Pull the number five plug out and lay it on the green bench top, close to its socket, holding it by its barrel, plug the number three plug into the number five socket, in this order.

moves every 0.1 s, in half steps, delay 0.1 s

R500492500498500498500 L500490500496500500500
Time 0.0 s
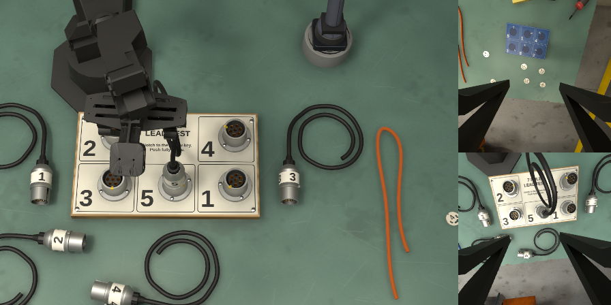C567 R474783375499600501600501501066 L681784363500600501600500501066

R504492500498504500500
R512492501499512506500
R530496502500524514500
R553500508501536522500
R570506514499548528500
R577508519498554534500
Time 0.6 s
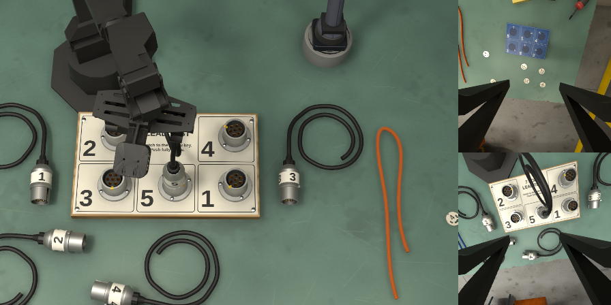C567 R477783376493600503599507488066 L681784363500600501600500501066

R579510521494556537500
R581510523490554539500
R583510523485554542500
R585510522479552543500
R571520520473548543500
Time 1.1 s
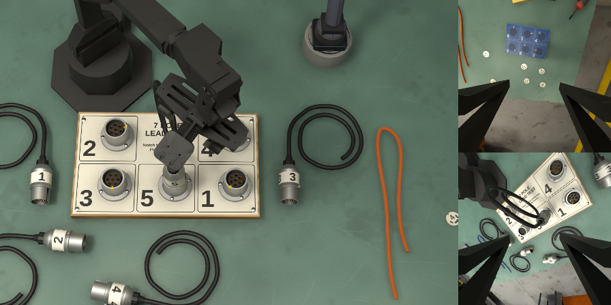C567 R493787380469595508581530449066 L681784363500600501600500501066

R550536516469546544500
R523556505463542543500
R501572494456540541500
R484588488450534540500
R478596484446530536500
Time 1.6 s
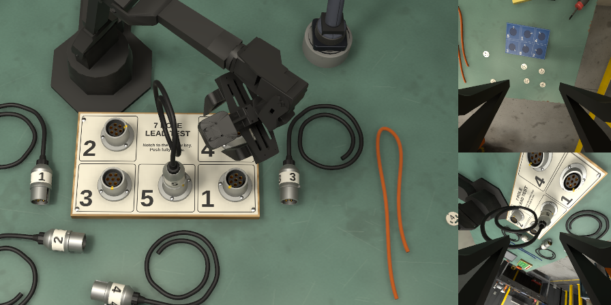C567 R502796383443582503547535419066 L681784363500600501600500501066

R470596485443524533500
R460590487443520531500
R458576487451514526500
R464560488460510519500
R477538491475504511500
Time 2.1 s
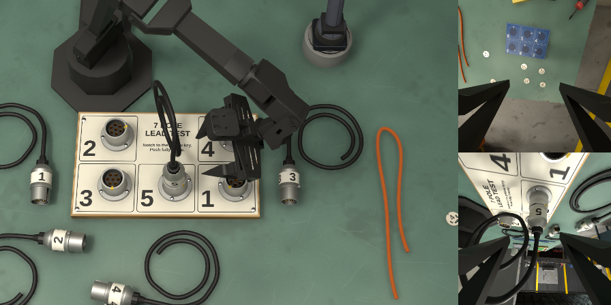C567 R496816380425565488522509403066 L681784363500600501600500501066

hold
hold
R500498498496498500500
hold
R502498498496500500488
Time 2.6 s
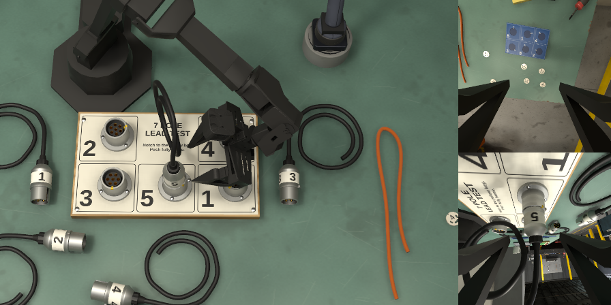C567 R493821379421559484520500402066 L681784363500600501600500501066

R498502496498500500500
R489510493
R477524491500500500500
R464538488
R456542487
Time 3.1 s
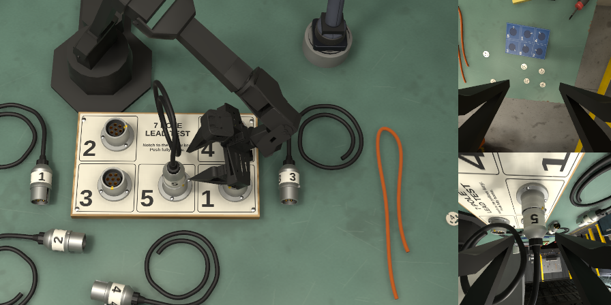C567 R492823379421559483520500402054 L681784363500600501600500501066

R454536487498500498500
R458526489
R469518490
R479506492498500496500
hold
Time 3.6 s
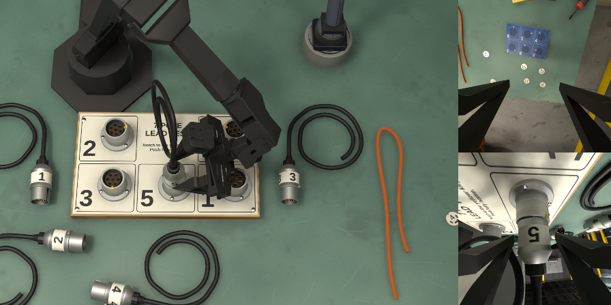C567 R483831377421559484520501402054 L681784363500600501600500501066

hold
R498490496496500496460
R500488496496500496460
R499488494496500496460
R499488494496500496460
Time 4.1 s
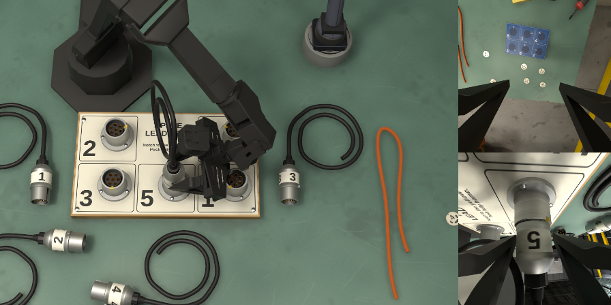C567 R482832377421559485520501402041 L681784363500600501600500501066

R501488494496500496490
R501488494496500496490
R501488494496500496490
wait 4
R501478490494500497500
R501472490490498499500
R504470504486498498500
R505468511484498498500
R498460486490498499500
R492454463498500498500
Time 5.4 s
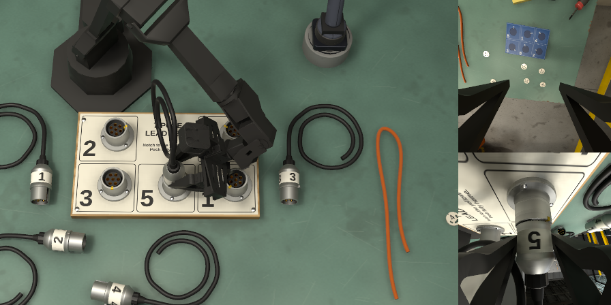C567 R482832378420558483520499402040 L681784363500600501600500501066

R496460484496500498500
R503468506485500496500
R496460486484502498500
R490454465492500499500
R498460484492500497500
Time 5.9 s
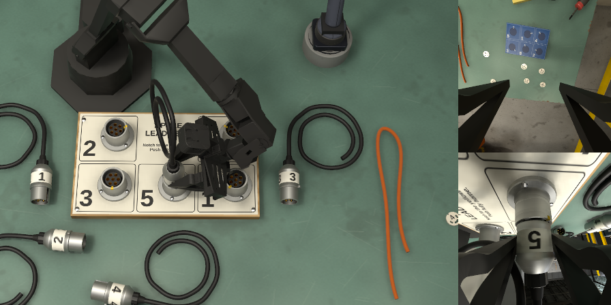C567 R482832377420558483521500402040 L681784363500600501600500501066

R507468505485502496500
R500462484484502498500
R493456460490502499500
R500462482490502497500
R507468505481502496500
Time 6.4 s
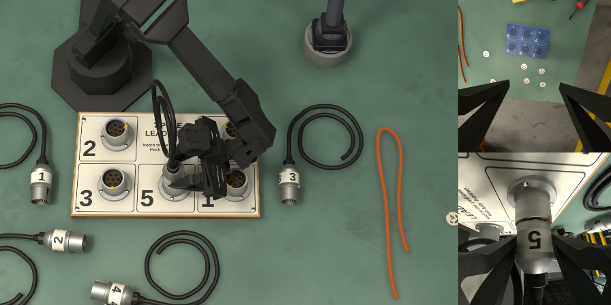C567 R482832377421558483522502402040 L681784363500600501600500501066

R500462486484502498500
R496454462490502499500
R500458482490502497500
R506464503481502496500
R498460484482502498500
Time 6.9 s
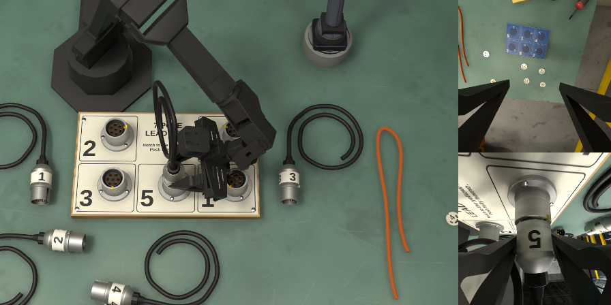C567 R482832377421559485522504402040 L681784363500600501600500501066

R491454461488502499500
R498462484487502495500
R507468509481502494500
R501460488482502498500
R493452460490502499500
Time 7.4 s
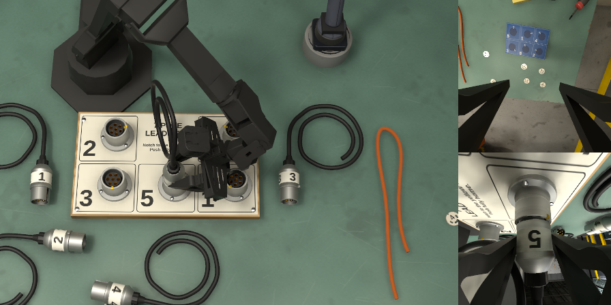C567 R482831377420558484521503402040 L681784363500600501600500501066

R496452468494502497500
R500456484487502495500
R503458488
hold
hold
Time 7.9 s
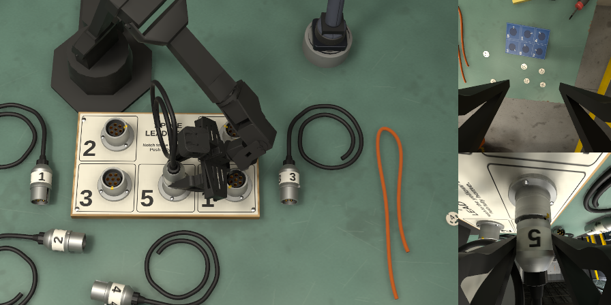C567 R482831377421559485522505402040 L681784363500600501600500501066

hold
hold
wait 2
R505460505477502497500
R506460513473500495500
R499450490481502496500
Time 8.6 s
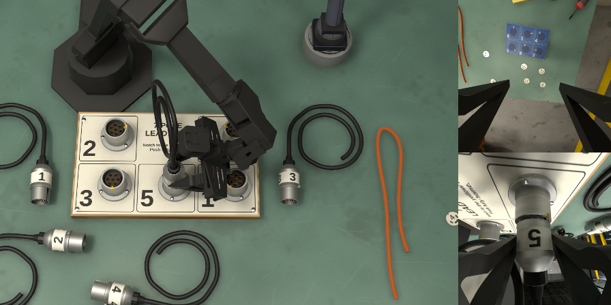C567 R482831377420558484521502402040 L681784363500600501600500501066

R492442467494502497500
R500450486492502497500
R509460507481502496500
R505458487481502496500
R498454464490502497500
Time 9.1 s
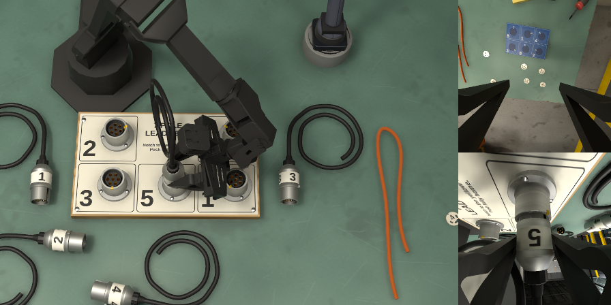C567 R482830377420558484521502402040 L681784363500600501600500501066

R502458484489502495500
R507464505481502494500
R500462484481502494500
R493456460489502495500
R500462480489500495500
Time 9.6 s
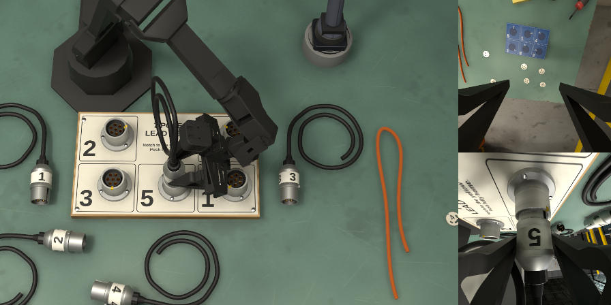C567 R482829377420557483521500402040 L681784363500600501600500501066

R507472505481502492500
R500470486479504492500
R496464462489502495500
R500472482493500495500
R505478507483502492500
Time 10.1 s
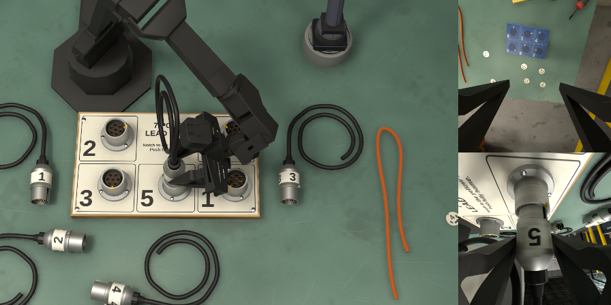C567 R483827377420557482522501402040 L681784363500600501600500501066

R499476490481506494500
R492470465492502497500
R498478484496498496500
R505484507485502494500
R497482488483506494500
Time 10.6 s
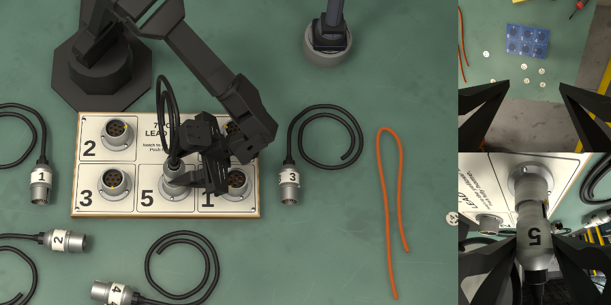C567 R482826377420557483523503403040 L681784363500600501600500501066

R487474461494502497500
R492474463
R495478478491502495500
R498482486
R501482488479506494500
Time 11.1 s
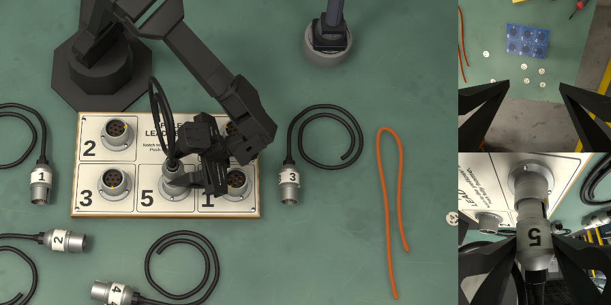C567 R482826377420558483523504403040 L681784363500600501600500501066

R500482486
hold
hold
hold
hold
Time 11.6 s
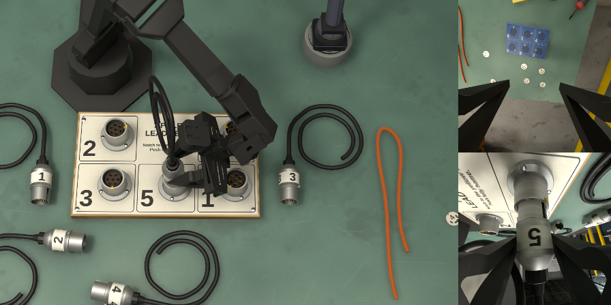C567 R482826377420558483522502402040 L681784363500600501600500501066

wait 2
R503474490489502495500
R504462496495502493500
R507448495503496494500
R509436495515490494500
R515444490532478498500
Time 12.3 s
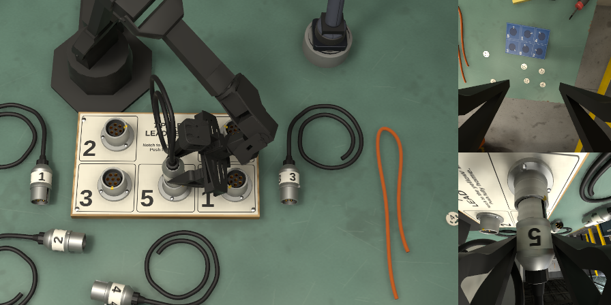C567 R483824377420558484523504403040 L681784363500600501600500501066

R518456486544468501500
R524464479553460502500
R529470474555456502500
R539478471557454503500
R545488469557452503500
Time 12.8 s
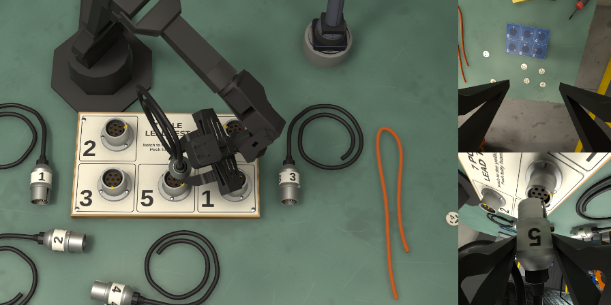C567 R487818374423562485546538420040 L681784363500600501600500501066

R548490464557452503500
R550492462555452504500
R552492460553452504500
R551492458553452504500
R550492460553452504500
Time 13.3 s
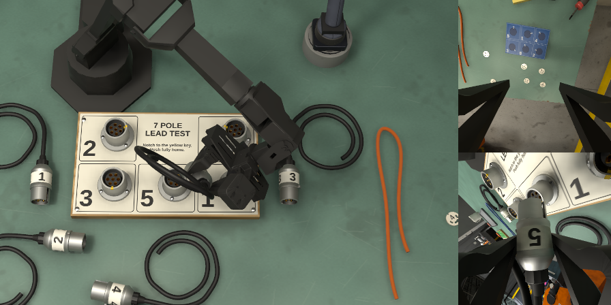C567 R495818368425565485565565460040 L681784363500600501600500501066

R548494460553450504500
R544496465553450504500
R542498467551450502500
R538504467551450502500
R536508468549448502500
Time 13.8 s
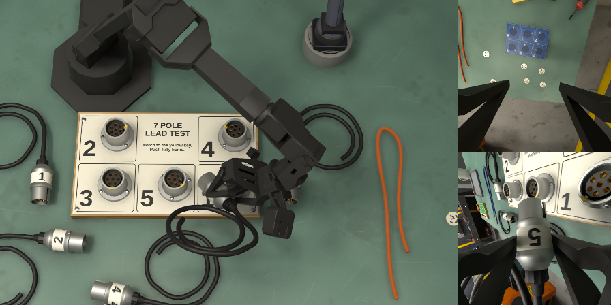C567 R506820361429568485565573522040 L681784363500600501600500501066

R535512468549448502500
R535512468549446502500
R535512470549446502500
R535512470549446502500
R531516472547446503500
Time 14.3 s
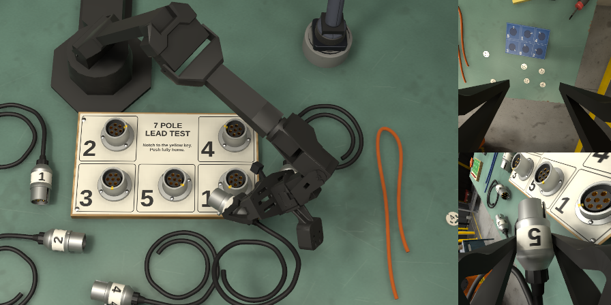C567 R512824357431571484546559567040 L681784363500600501600500501066

R527522473547446503500
R516530478547444503500
R508540483549444504500
R504546485547446505500
R503554488543448505500
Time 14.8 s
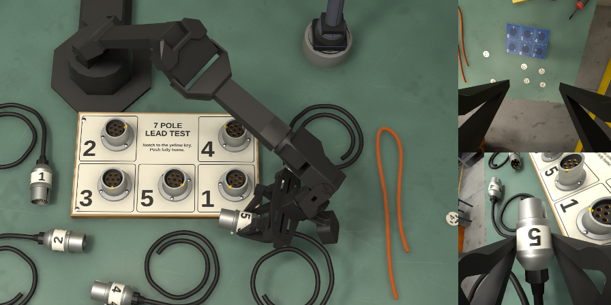C567 R517832353435574484508528596040 L681784363500600501600500501066

R501558490532458502500
R499558492522470501500
R497556494
R499552494
R499538494
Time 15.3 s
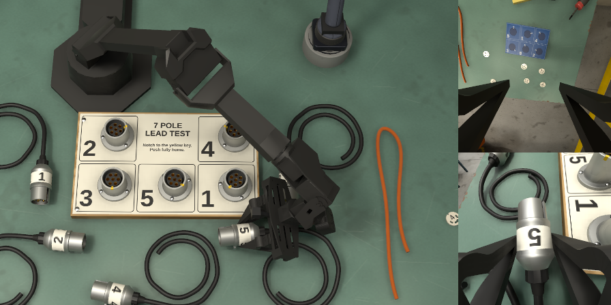C567 R517844352437576484480504598040 L681784363500600501600500501066

R501522494
R502508496
hold
hold
R504494496498500496516
R505484495496500496500
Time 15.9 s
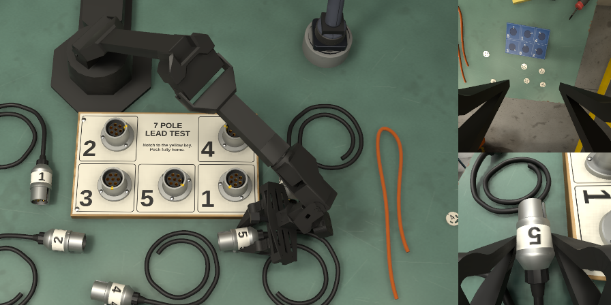C567 R517849352437576484479504598040 L681784363500600501600500501066

R505478495
hold
hold
hold
hold
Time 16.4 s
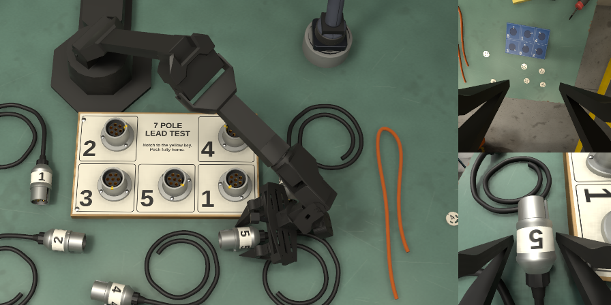C567 R517849352437576483479504598056 L681784363500600501600500501066

hold
R507456495493500495500
R507434495493498495500
R508410501493492495500
R513388509493482495500
R523384522493464495500
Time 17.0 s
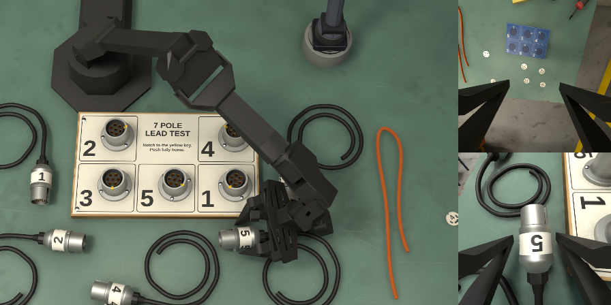C567 R517843352437575481476504597056 L681784363500600501600500501066

R534392536495446495500
R548410549495432493500
R559426558495426493500
R561440561497422494500
R562448563498422496500
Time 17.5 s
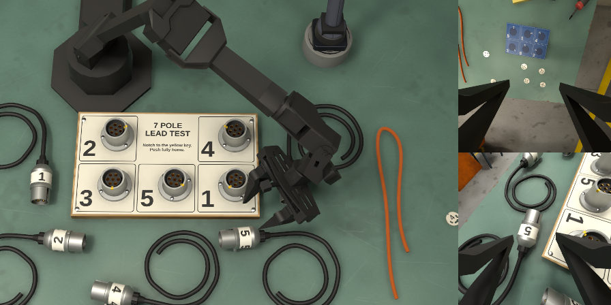C567 R525831362451576458437503578056 L681784363500600501600500501066

R558458568498422498500
R556468570496422498500
R556478570498422498500
R556486566498422500500
R551494558498424500500
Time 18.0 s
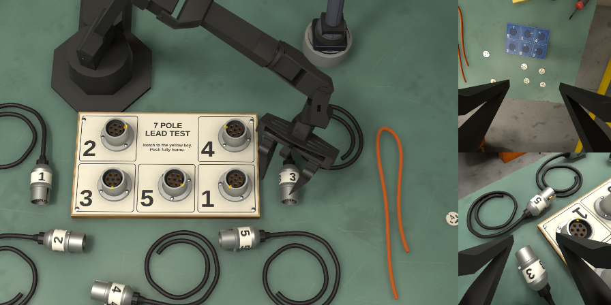C567 R535830375474576440408499539056 L681784363500600501600500501066

R544498551496428500500
R535500538498440498500
R523498526498456496500
R515490510498474496500
hold
